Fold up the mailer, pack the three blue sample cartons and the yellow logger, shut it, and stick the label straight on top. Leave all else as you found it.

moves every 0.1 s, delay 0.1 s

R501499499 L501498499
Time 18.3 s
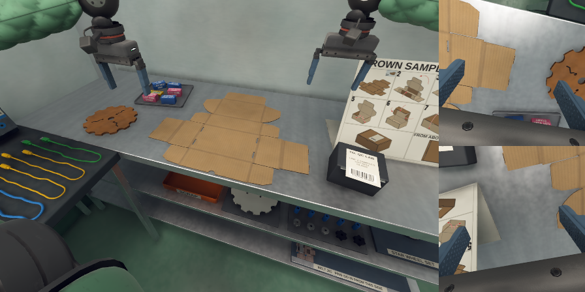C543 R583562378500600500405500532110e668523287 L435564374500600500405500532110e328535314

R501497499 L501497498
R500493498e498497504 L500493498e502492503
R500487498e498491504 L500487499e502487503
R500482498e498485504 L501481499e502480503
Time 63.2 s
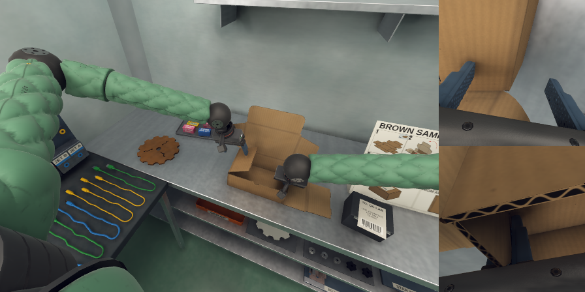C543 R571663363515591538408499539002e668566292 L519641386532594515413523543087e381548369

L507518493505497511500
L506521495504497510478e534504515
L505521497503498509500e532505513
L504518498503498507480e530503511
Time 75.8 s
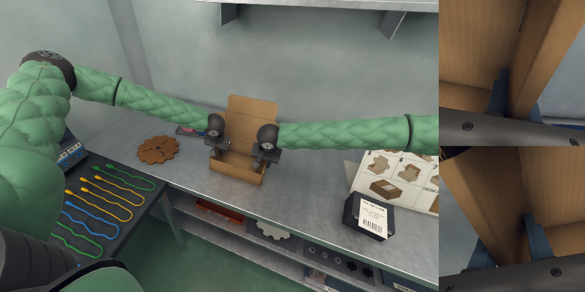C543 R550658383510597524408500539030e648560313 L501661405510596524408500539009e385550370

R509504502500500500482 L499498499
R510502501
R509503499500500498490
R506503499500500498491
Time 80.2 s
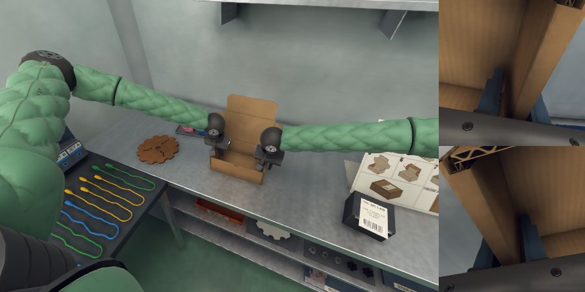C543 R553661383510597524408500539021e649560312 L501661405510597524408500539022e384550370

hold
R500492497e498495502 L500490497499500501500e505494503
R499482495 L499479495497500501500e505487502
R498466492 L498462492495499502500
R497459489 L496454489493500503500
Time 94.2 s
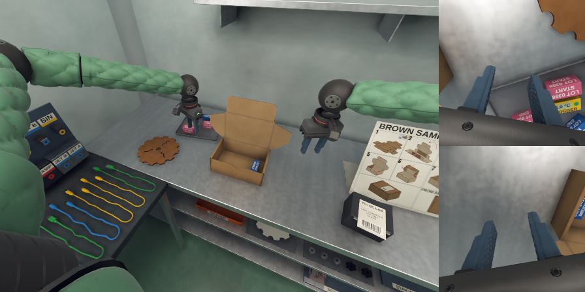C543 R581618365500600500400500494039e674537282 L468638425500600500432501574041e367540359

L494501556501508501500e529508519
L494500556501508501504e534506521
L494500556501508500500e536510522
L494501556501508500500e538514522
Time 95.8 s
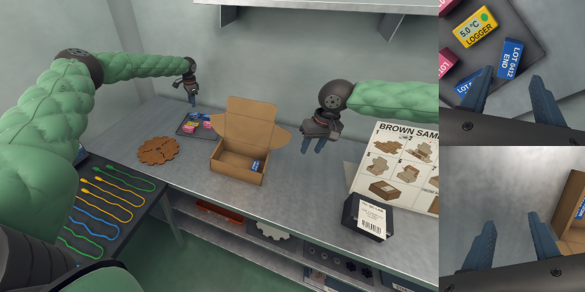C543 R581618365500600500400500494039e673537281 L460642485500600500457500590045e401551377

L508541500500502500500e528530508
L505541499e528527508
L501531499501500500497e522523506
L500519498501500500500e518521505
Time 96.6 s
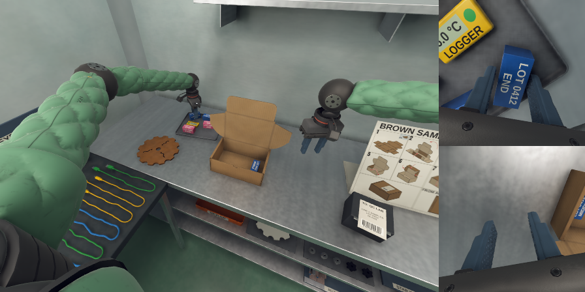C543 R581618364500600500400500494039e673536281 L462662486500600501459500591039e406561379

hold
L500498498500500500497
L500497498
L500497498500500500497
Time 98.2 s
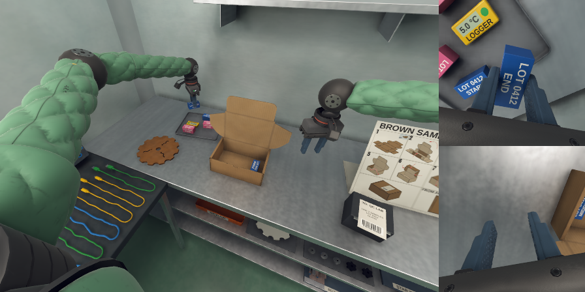C543 R581618365500600500400500494039e673536281 L462643486500600501459499591030e402552377

hold
hold
L501497498
L501497497
L501497497
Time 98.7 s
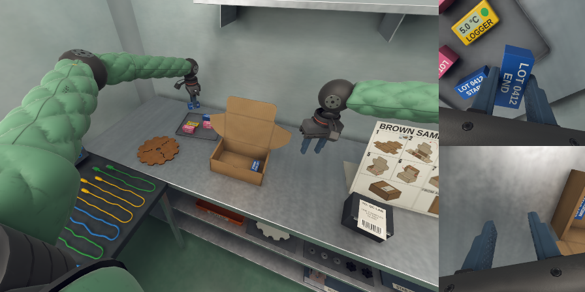C543 R581618365500600500400500494039e673536281 L462643485500600501459499591030e402552377

L501497498
hold
hold
L501497489500499500500
L502496478500497500500
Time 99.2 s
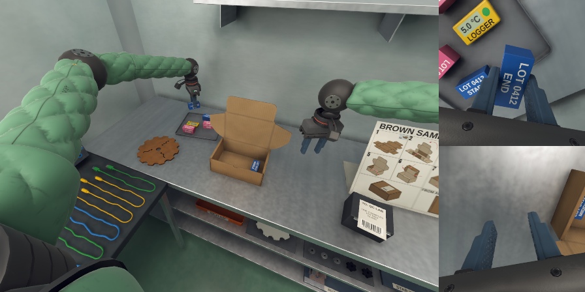C543 R581618365500600500400500494039e673536281 L463643485500600500459500591030e402551377

L503494462500494500500e482494493
L505493450500492500500e476490490
L506492443500491500500e474488488
L506493441500491500500e475491488
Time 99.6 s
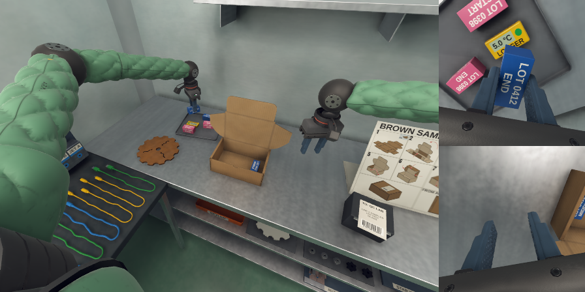C543 R581618364500600500400500494039e673536281 L464642469500600501451499587030e391547373

L507494441499491500500e476493487
L506495440499491500500e478497488
L506494441499491500500e481497489
L506494441499490500500e484496490
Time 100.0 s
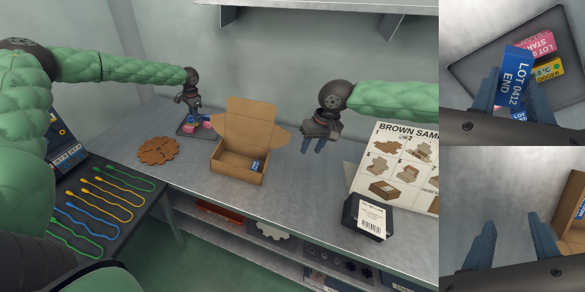C543 R581618365500600500400500494039e673536282 L467640445500600501440499580030e378542366

L507493441499491500500e485495490
L507494442499491500500e488498492
L511495446499491500500e493498495
L518496451499491500500
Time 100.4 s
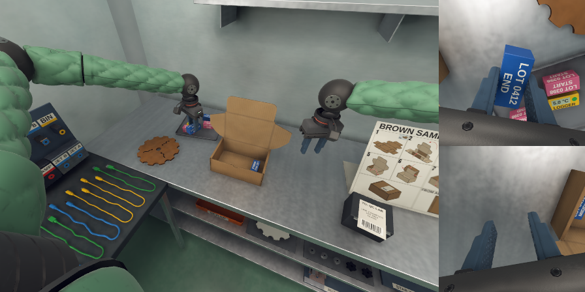C543 R581618365500600500400500494039e673536282 L470638422500600501430499572030e368539360

L528497457499491500500
L537496464499491500500
L545498470500491500500e535498522
L550499475500491500500e542496525
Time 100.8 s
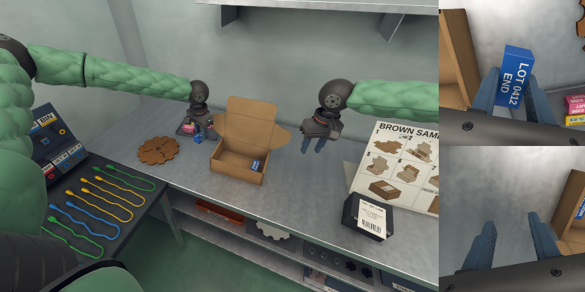C543 R581618365500600500400500494039e674536282 L482637406500600500421500562030e370538361

L553499477500491500500e548496526
L554500478499491500500e549499525
L554499478499491499500e550500523
L555499478500491499500e553501522
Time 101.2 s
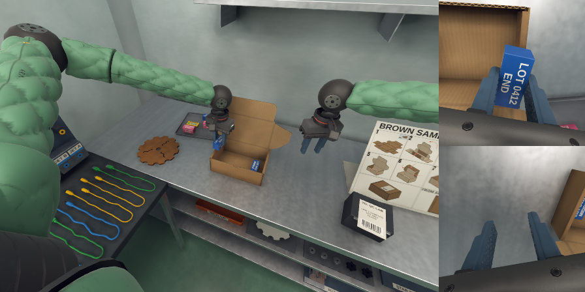C543 R581618365500600500400500494039e673536282 L504638397499600500414500551030e386536370

L554498478500491500500e553502520
L552499479500491500500e553503518
L541499483500493500500
L527499488500496499500
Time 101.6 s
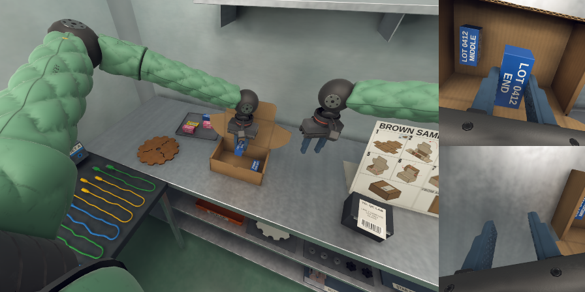C543 R581618365500600500400500494039e673536282 L525638389499600500408500540030e406535378

L513498493500498499500
hold
hold
hold
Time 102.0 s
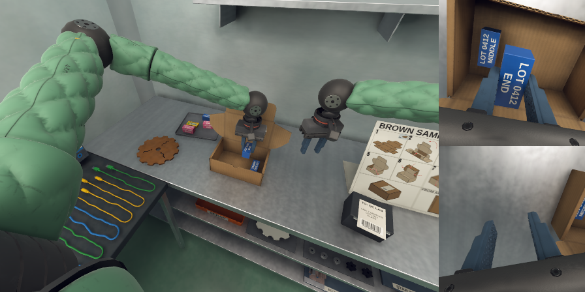C543 R581618365500600500400500494039e673536282 L530638386500600500407500537030e413535379

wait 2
L499500500
hold
L499500500
hold
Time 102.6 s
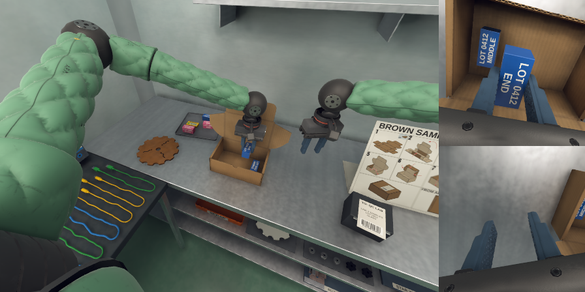C543 R581618365500600500400500494039e673536282 L530638387500600500407500537030e412535379

hold
L499498499
L499505499
L499516499
L499530499500499500500e512518505
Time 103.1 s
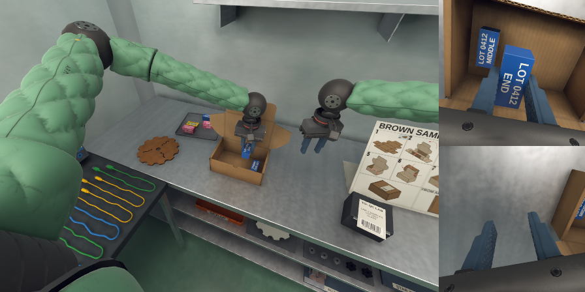C543 R581618365500600500400500494039e673536282 L530640387500600500407500537030e413536380

L499540499e516524506
L500541500e515526506
Re498507505 L500535499
L499524499
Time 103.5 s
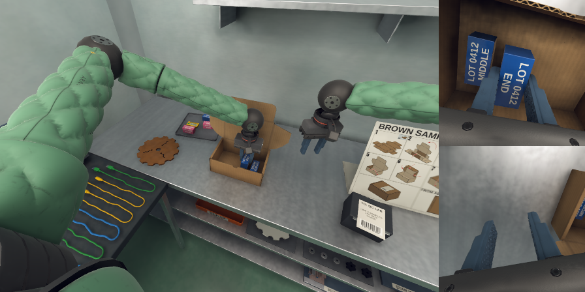C543 R581619365500600500400500494039e673537282 L530657387500600500407500536030e416544381

L499514498
L500505499
hold
hold
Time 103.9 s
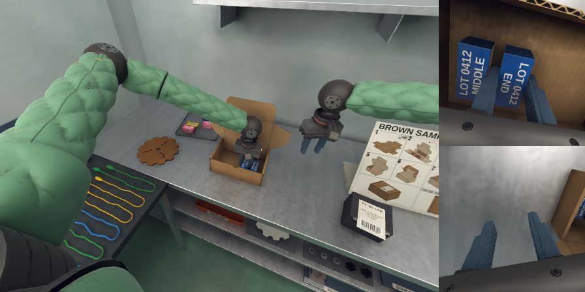C543 R581619365500600500400500494039e673537282 L530662387500600500407500536030e417549382

hold
L499498500500500500507
hold
L499499499
hold
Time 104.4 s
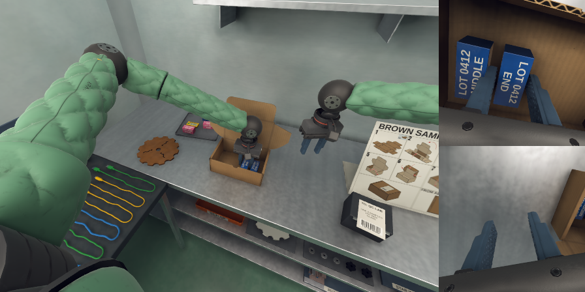C543 R581619365500600500400500494039e673537282 L530662387500600500407500536037e417549382

L499494499
L500484499
L500470499e501485499
L499457499
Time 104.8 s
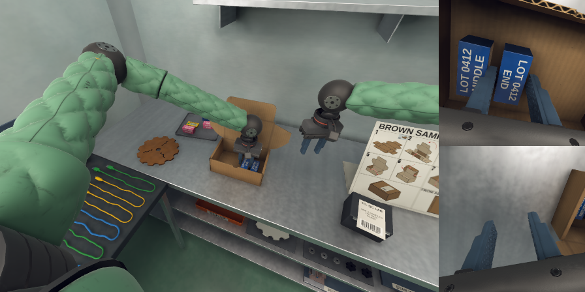C543 R581619365500600500400500494039e673537282 L530660387500600500407500536037e417548381

L496449501501499500500
L490451502500497500500
L476464506500493500500e477486492
L460482511500488500500e465493489
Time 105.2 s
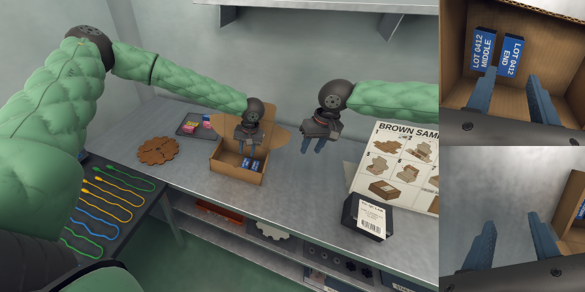C543 R581618365500600500400500494039e673537282 L528641387500600501406500535037e411537379

L448494515500484500500e459501487
L445499516499483500500e456505485
L444499517500483500500e456505483
L445499516500483501500e458507482
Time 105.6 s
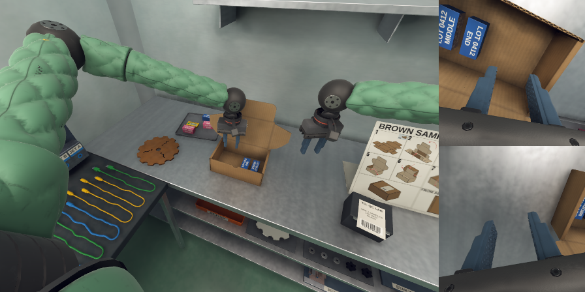C543 R581618365500600500400500494039e673537282 L510637393500600500401500515037e393535373

L445498516500483501500e458505480
L446499515500483500500e463507480
L446499516500483500500e464506479
L446498517500483500500
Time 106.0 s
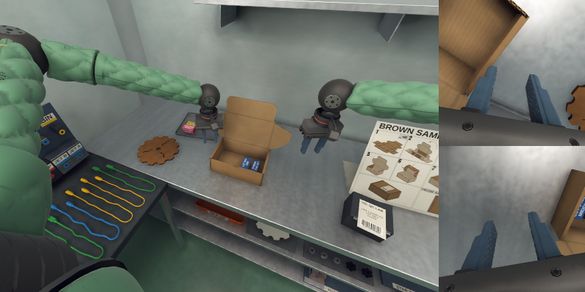C543 R581618365500600500400500494039e673537282 L487637400500600500400500491037e374536363

L450498519500483501504
L460499522500483501500
L472499529500482501500e497503498
L486500536500483500500e510500508
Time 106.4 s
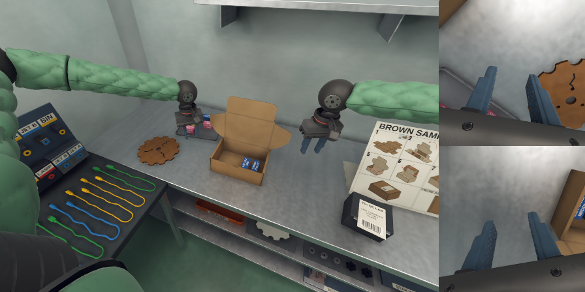C543 R581618365500600500400500494039e674537282 L467637408500600500406500467040e361539354

L499500543501483500500e522500517
L510501548501483501500e534501525
L517501552501483501500e543502530
L519500553500483500500e546503530
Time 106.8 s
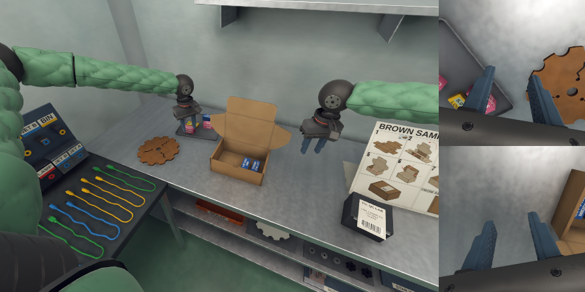C543 R582618365500600500400500494039e674537282 L465638425500600500417500445041e366539358

L519500553501483500504e546506528
L519500553501483500500e549510528
L519500552501483500500e551511527
L519500552501483500500e554513526
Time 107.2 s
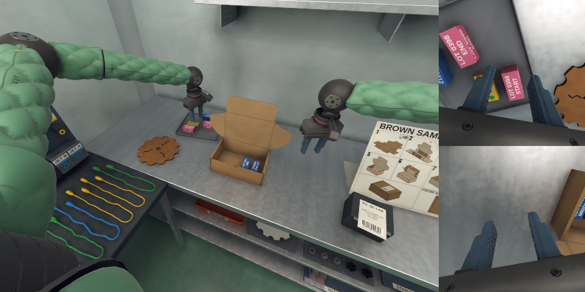C543 R581618365500600500400500494039e674537282 L472639448500600500433500426045e382540368

L519500552501484500500e557516525
L519501552501484500500e560519523
L516500544501486500500e556520520
L513498532501489500500e546517514
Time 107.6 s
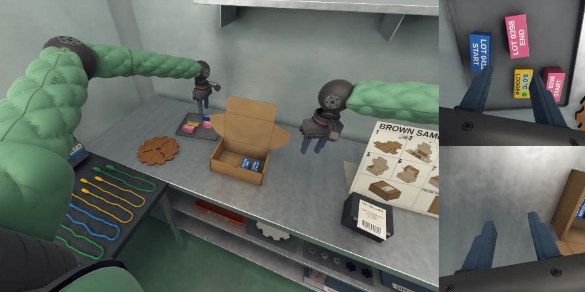C543 R581618365500600500400500494039e673537281 L479640470500600499453499412045e401544377

L507498518501493500500e533513509
L503498506
hold
hold
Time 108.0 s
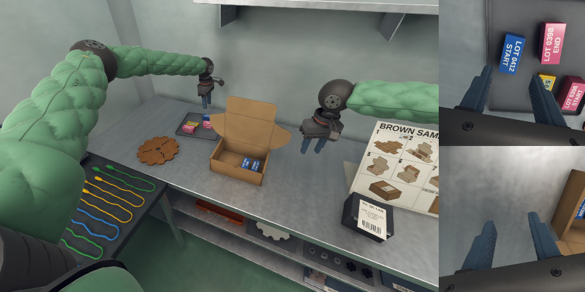C543 R581618364500600500400500494039e673537281 L482641479500600500463500407045e411546380

hold
hold
hold
L501498499
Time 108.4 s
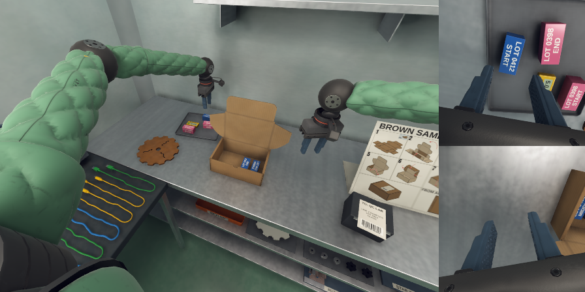C543 R581618365500600500400500494039e673537281 L482641479500600500463500407045e411546380

hold
L501497498
hold
hold
L501518499
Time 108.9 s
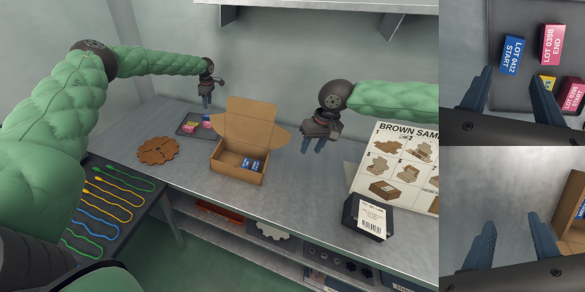C543 R581618365500600500400500494039e673537281 L483640479500600500463500407045e411546380

L501537499
L501547498e523534506
L500541500501500500497e523531506
L500530499e520525504
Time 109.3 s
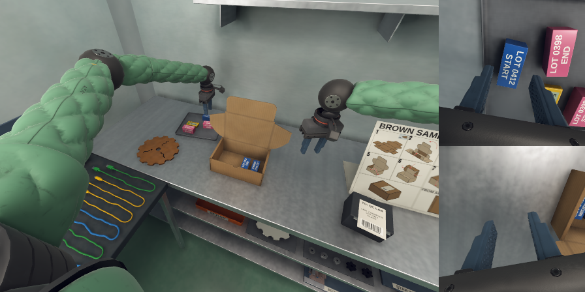C543 R581618365500600500400500494039e673537281 L483653480500600500463500407045e414553381

L499517498
L500504498500500500497
hold
L501498499500500500497
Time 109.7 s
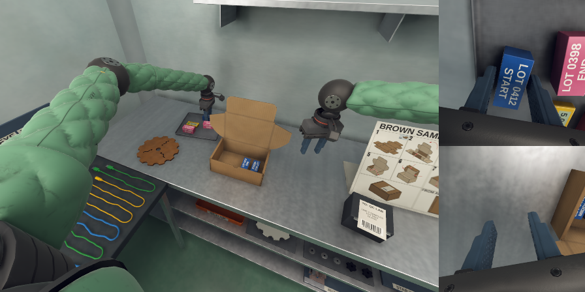C543 R581618364500600500400500494039e673537281 L483662479500600500463500407039e416558381

hold
L500498499501500500497
hold
L500497498500500500497
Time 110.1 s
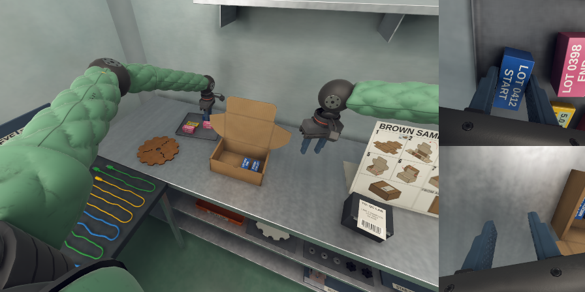C543 R581618365500600500400500494039e673537281 L483662480500600500463500407033e416558381

hold
L500495499500500501497
L500491499
L500481499
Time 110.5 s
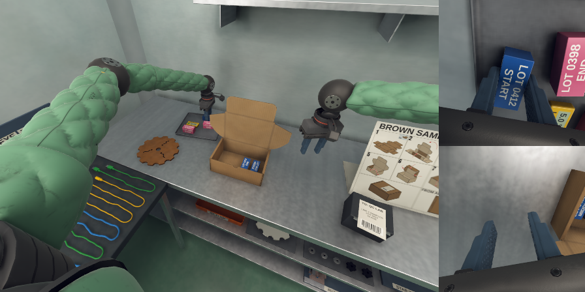C543 R581618364500600500400500494039e673537281 L483662479500600500463500407031e416558381

L500472499
L500464499
L500463498e506488500
L499469498
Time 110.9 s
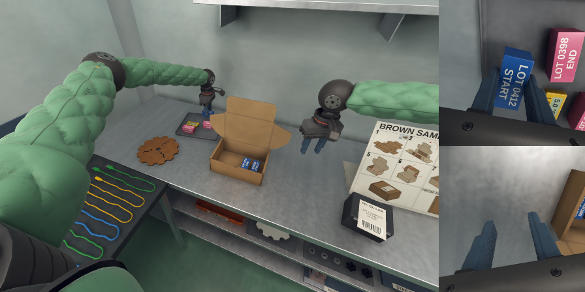C543 R581618364500600500400500494039e673537281 L483652479499600500462500407030e414553381

L500478499
L500488499
L501495499
hold
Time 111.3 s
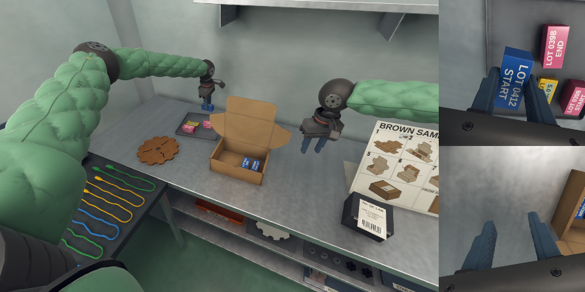C543 R581618365500600500400500494039e673537281 L483643480499600500463500407030e412547380

hold
hold
hold
L500497498
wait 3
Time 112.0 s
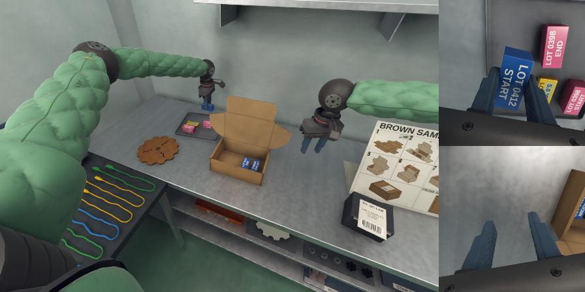C543 R581618365500600500400500494039e673537281 L483643479499600500463500407030e412547380

L497497490500503500500
L493496479500507500500
L487494465500512500500e476495493
L484493453500515499500e466492489
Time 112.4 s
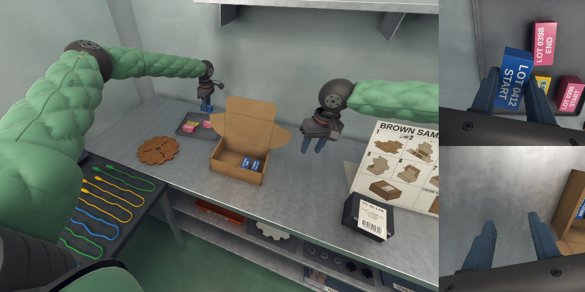C543 R581618364500600500400500494039e673537281 L481642474499600500457500410030e408546379

L481493446500518499500e461492486
L481495445500518500500e463496485
L482494445500519500500e464498484
L482494444499519500500e465500483
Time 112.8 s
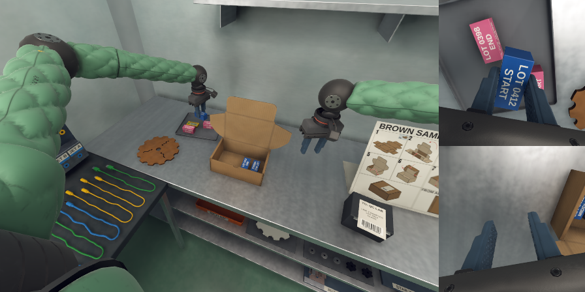C543 R581618365500600500400500494039e674537282 L475641453500600501436501423030e389541372

L481494445499519500500e467498482
L482494445499518501500
L482494444499519501500
L484494446499519500500e472502481
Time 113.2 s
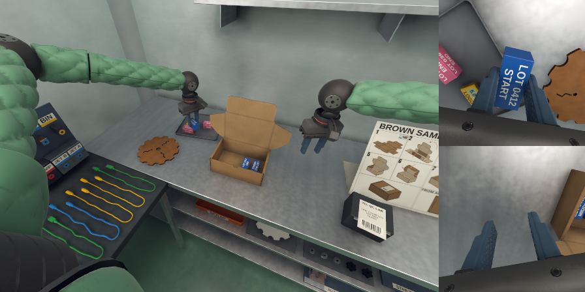C543 R581618365500600500400500494039e674537282 L467639431500600501418500443030e372539362

L490495449499519500500e479501485
L500495455500518500500e488501491
L514497461500518500500e503501502
L526498468499518500500e515498511
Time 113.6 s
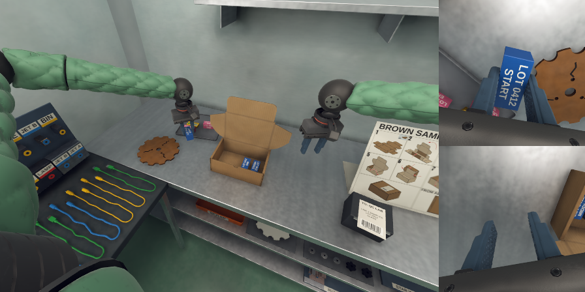C543 R582618365500600500400500494039e674537282 L465637412501600501406501467030e361539354

L540498475499518500500
L550499479500519500500
L555499481500519500500e545497530
L555498482500518500500e550496530
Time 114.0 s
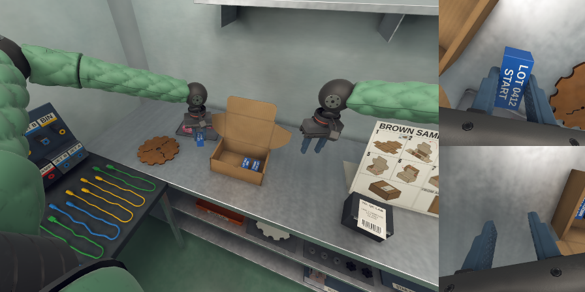C543 R581618365500600500400500494039e674537282 L481637402500600500400501493030e368538359

L556497483500518500500e552497529
L554499483500518500500e550500526
L554499483500518500500e551500524
L553499483500518500500e552502522
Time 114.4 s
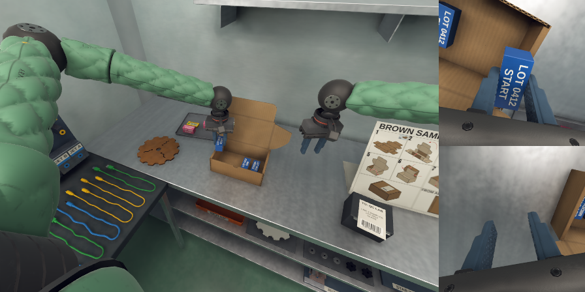C543 R581618365500600500400500494039e673537282 L504638395500600500402500519030e386535370

L541498486500514500500e541502516
L526499490500509499500e530505511
L512498495500505499500
hold
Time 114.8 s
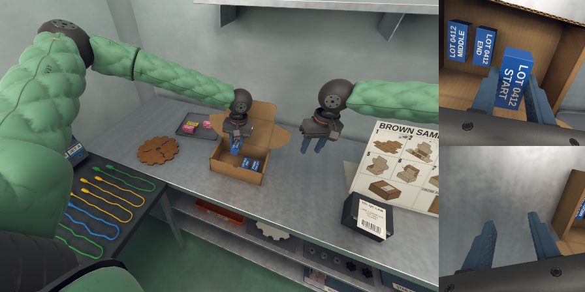C543 R581618365500600500400500494039e673538282 L519638390500600500407500536030e401535376

hold
hold
hold
hold
L500499500
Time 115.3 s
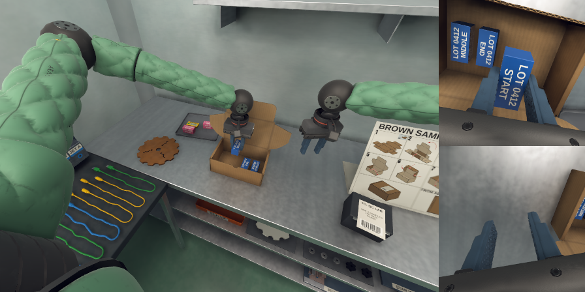C543 R581619365500600500400500494039e673537282 L519638391501600500407501537030e402535376

hold
L500499500
hold
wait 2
L500511499
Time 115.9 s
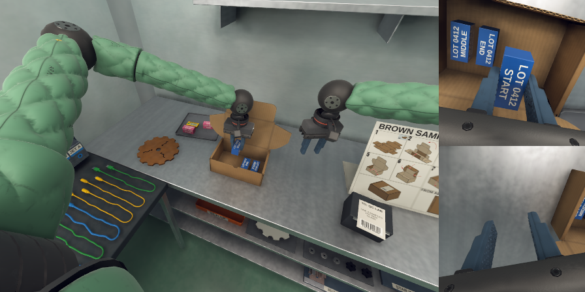C543 R581619365500600500400500494039e673537282 L519638391501600500407501537030e402536376

L500525499500499501500
L500539499e514521507
L500543499
L499539499501500500500
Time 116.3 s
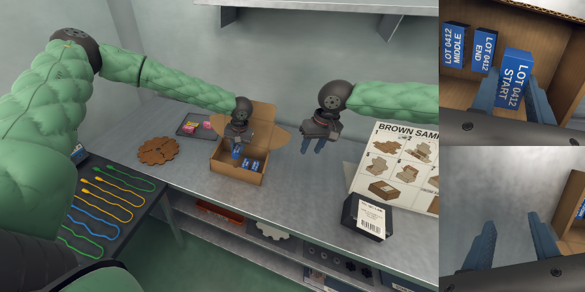C543 R581618365500600500400500494039e673537282 L520647391500600500407500536030e405540378

L499528499
L499518499
L499510499
L500503499
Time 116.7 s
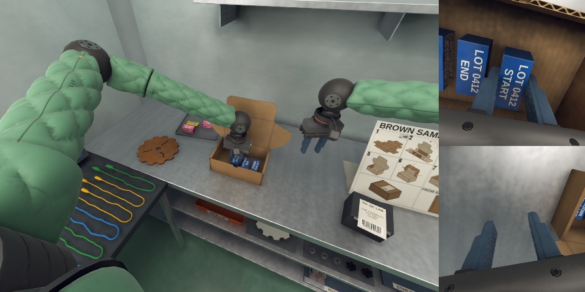C543 R581618365500600500400500494039e673537282 L519660391500600500407500536030e407547379

hold
hold
hold
L500499499500500500510
hold
